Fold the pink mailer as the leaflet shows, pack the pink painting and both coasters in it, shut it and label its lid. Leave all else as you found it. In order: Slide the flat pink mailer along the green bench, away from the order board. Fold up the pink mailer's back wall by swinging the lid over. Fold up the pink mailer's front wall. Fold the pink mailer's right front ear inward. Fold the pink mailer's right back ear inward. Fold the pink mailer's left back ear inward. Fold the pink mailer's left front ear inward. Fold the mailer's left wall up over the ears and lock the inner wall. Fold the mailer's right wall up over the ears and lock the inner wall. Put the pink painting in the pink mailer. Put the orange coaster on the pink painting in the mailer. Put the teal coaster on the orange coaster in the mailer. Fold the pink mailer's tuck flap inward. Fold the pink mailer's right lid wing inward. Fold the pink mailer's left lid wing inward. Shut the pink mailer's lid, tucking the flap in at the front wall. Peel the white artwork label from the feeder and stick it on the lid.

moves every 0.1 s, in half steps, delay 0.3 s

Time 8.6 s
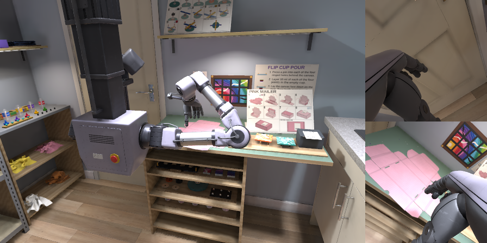C522 R505606517500600500528500596096t515488623i526605624m505606625r484606622l460602603e553603455 L355631659500600500471500404096t515512623i526395624m505394625r484394622l460398603e346648589

hold
B501495500
B503484500
B505469500
B507455500
B508445500
B509442500
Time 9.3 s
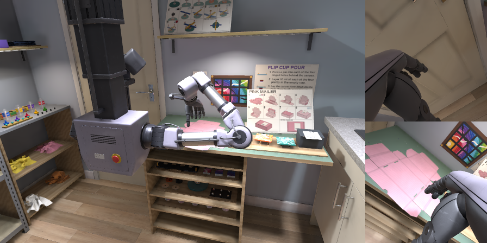C522 R508606516500600500528500596096t515488623i526605624m505606625r484606622l460602603e555603454 L358631659500600500471500404096t515512623i526395624m505394625r484394622l460398603e349648588

B509445500
B508453500
B506464500
B503479500
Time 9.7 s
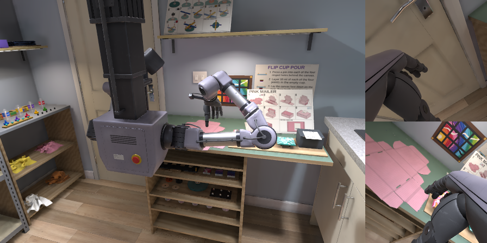C522 R532606513500600500528500596096t515488623i526605624m505606625r484606622l460602603e577603451 L382632655500600500471500404096t515512623i526395624m505394625r484394622l460398603e371648585

hold
hold
hold
hold
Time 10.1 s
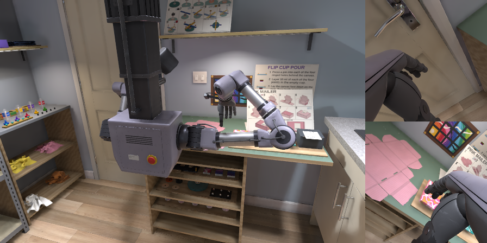C522 R546605511500600500528500596096t515488623i526605624m505606625r484606622l460602603e593603450 L396632653500600500471500404096t515512623i526395624m505394625r484394622l460398603e387648583

hold
hold
hold
hold
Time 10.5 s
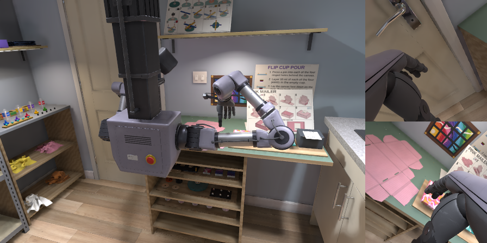C522 R545606511500600500528500596096t515488623i526605624m505606625r484606622l460602603e593603449 L395631654500600500471500404096t515512623i526395624m505394625r484394622l460398603e387648583

hold
R500496500e500496500 L500496500
R500490500e500490500 L500490500e500490500
R500482500e500482500 L500482500e500482500
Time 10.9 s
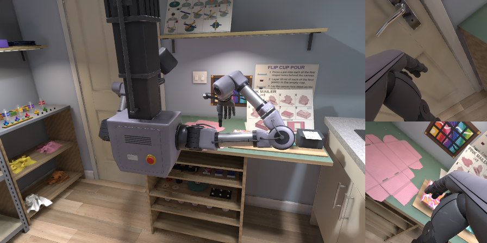C522 R545606511500600500528500596096t515488623i526605624m505606625r484606622l460602603e593603449 L395631654500600500471500404096t515512623i526395624m505394625r484394622l460398603e387648583

R500474500e502474501 L500474500e500474500
R500466500e501464503 L500464500e500464500
R499458502e495452488 L500458500e500458500
R499452502e486438467 L500452500e501454503
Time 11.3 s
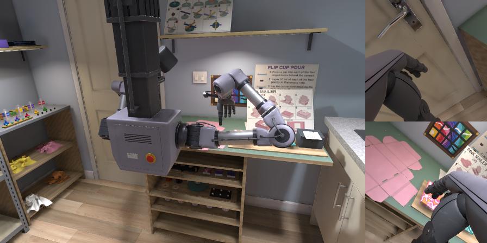C522 R545603511500600500528500596096t515488623i526605624m505606625r484606622l460602603e593601449 L395629654500600500471500404096t515512623i526395624m505394625r484394622l460398603e387646583

R500446500e480430457 L500448500e503450504
R500450500e488442475 L500452500e503452504
R500456500e497454496 L500456500e500456500
R500460500e503462504 L500460500e500460500
